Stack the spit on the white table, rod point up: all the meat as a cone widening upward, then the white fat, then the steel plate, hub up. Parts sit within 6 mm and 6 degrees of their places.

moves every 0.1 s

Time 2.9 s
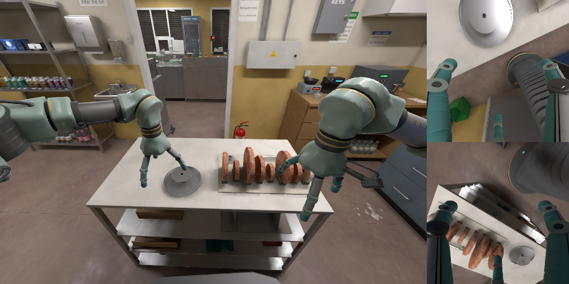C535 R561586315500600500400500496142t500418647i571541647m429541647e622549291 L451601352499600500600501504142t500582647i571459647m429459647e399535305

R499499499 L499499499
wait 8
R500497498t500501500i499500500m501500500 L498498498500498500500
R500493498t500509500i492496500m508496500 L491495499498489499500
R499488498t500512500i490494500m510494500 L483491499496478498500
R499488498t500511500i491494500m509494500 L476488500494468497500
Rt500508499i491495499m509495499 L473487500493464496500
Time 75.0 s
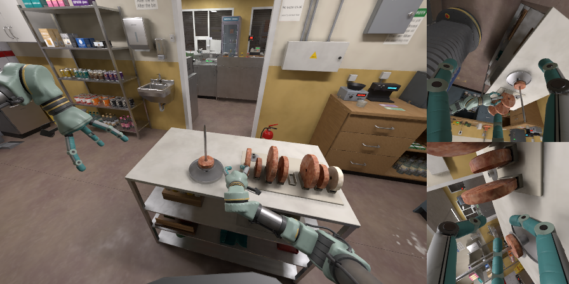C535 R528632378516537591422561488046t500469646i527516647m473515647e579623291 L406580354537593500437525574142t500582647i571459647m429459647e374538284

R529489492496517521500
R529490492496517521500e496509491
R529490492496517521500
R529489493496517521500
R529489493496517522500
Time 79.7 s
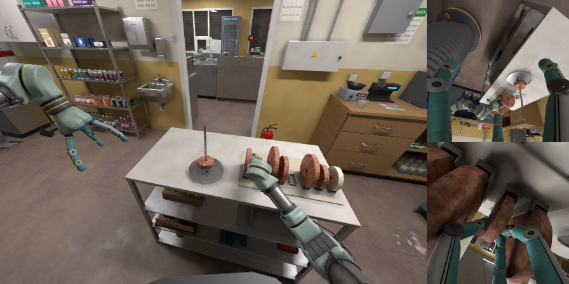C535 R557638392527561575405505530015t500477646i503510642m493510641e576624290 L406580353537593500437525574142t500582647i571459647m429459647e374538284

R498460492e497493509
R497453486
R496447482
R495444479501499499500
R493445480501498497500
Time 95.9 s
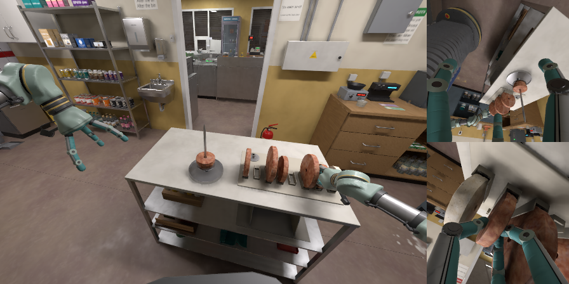C535 R629639375526564572405505530015t500474646i499508644m489508642e632588265 L405579354537593500437525574142t500582647i571459647m429459647e373538284

R499486499t500536479i471475465m528482476
R499476499500499500500t500535480
R499467497m528481475
R497458492
R496451486
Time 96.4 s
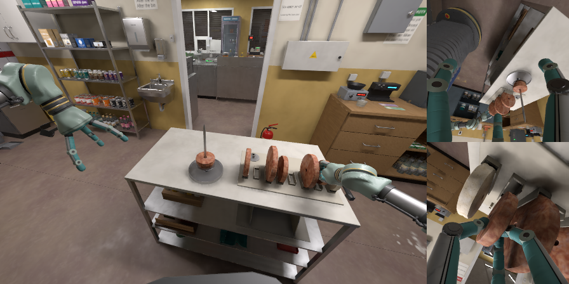C535 R629629374525564572404505529016t500475646i499509644m489509642e634584264 L405579353537593500437525574142t500582647i571459647m429459647e373538284

R495445481
R495440478
R492440477501500499500
R487442479501499497500
R480448483502497495500
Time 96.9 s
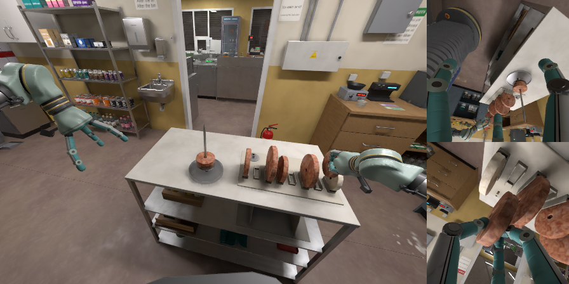C535 R626608366526564573404507529016t500475646i499509644m489509642e638573259 L405579354537593500437525574142t500582647i571459647m429459647e373538284

R473453488503495493500
R465460494504493490500
R456466499505492487500
R448473505506490484500
R441478510507489482500
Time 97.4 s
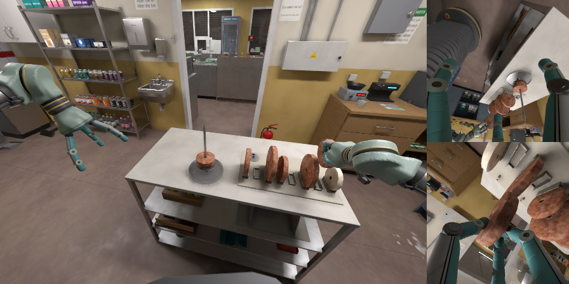C535 R611595366528556578404520520016t500475646i499509644m489509642e637572263 L405579354537593500437525574142t500582647i571459647m429459647e373538284

R436482513508488480500
R433484515508487479500e471525547
R432486515508487479500
R432486515508486479500
R431486515509486479500
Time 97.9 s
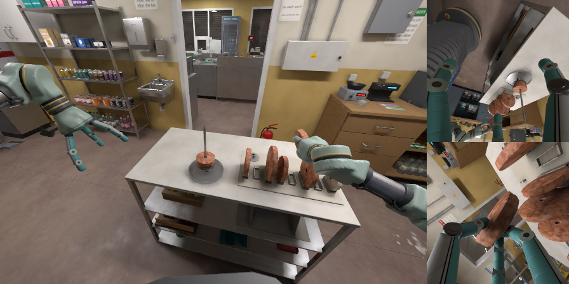C535 R586589372527541587410544507016t500475646i499509644m489509642e627582280 L405579354537593500437525574142t500582647i571459647m429459647e373538284

R431486515509486478500
R431486515509486478500
R432487515508487478500
R432486515508487479500
R433487515508486479500
